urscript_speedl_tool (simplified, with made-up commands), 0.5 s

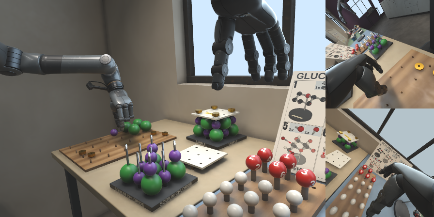R 127 37 380, 0 100 0, 80 0 60, 96, tips 17 -13 122, 29 106 123, 6 107 125, -18 107 121. L -174 228 845, 0 100 -1, -54 1 84, 21, tips 16 -20 123, 26 -72 125, 6 -44 75, -13 -41 66. Base. Camera 329, -2 20 98, 100 8 0

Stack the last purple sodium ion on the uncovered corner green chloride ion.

right: speedl(in_tool([0.000, 0.000, 0.000, 0.00, 0.00, 0.00]), a=5)
right: rq_move(0)
right: set_thumb([0.000, 0.000, 0.000])
right: set_index([0.000, 0.000, 0.000])
right: set_middle([0.000, 0.000, 0.000])
right: set_ring([0.000, 0.000, 0.000])
left: speedl(in_tool([-0.047, 0.229, 0.036, 0.00, 0.00, -0.31]), a=5)
left: rq_move(199)
left: set_thumb([0.000, 0.000, 0.000])
left: set_index([0.000, 0.000, 0.000])
left: set_middle([0.000, 0.000, 0.000])
left: set_ring([0.000, 0.000, 0.000])
set_base([0.000, 0.000, 0.000])
